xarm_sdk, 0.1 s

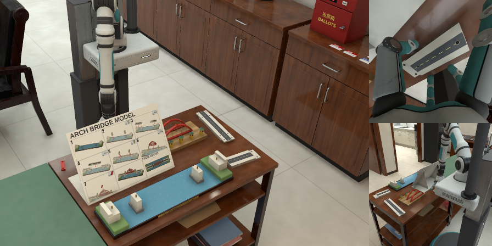R 384 -195 26, 0 0 -100, -100 2 0, 88, tips 0 -52 147, 113 -36 129, 30 42 147, -30 42 147, -113 -37 129. Base. Camera 1850 -913 1310, -64 50 -58, 59 81 5
arm.set_servo_cartesian([384.4, -195.2, 26.4, -179.8, 0.0, -91.2])
arm.set_gripper_position(471)
arm.move_thumb(0.0, -51.9, 146.8)
arm.move_index(112.5, -36.5, 129.1)
arm.move_middle(30.3, 41.9, 146.9)
arm.move_ring(-30.4, 41.9, 146.5)
arm.move_little(-113.2, -36.9, 128.8)
base.move(0.0, 0.0, 0.0)

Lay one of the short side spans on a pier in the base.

arm.set_servo_cartesian([384.3, -195.8, 15.8, -180.0, 0.2, -91.2])
arm.move_thumb(0.0, -51.3, 146.6)
arm.move_index(112.6, -36.4, 129.0)
arm.move_middle(30.1, 41.8, 146.9)
arm.move_ring(-30.1, 41.7, 146.5)
arm.move_little(-113.8, -36.8, 128.2)
